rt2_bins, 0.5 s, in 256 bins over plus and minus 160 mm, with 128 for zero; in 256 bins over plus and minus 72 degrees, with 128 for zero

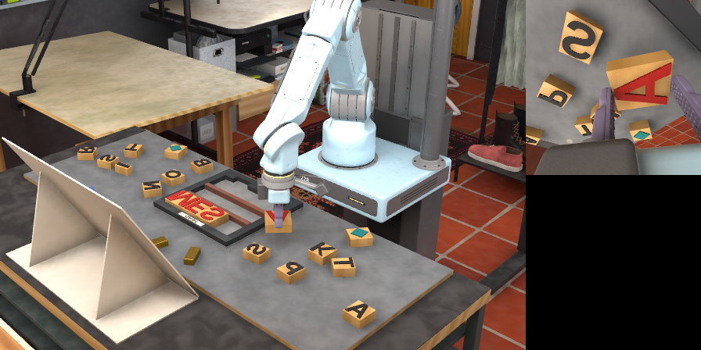R 564 220 84, 0 -1 -100, -69 -72 0, 57. Base. Camera 1501 1130 855, -62 -64 -45, -71 70 -1

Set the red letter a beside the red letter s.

0 164 38 125 128 128 57 87 128 128 128
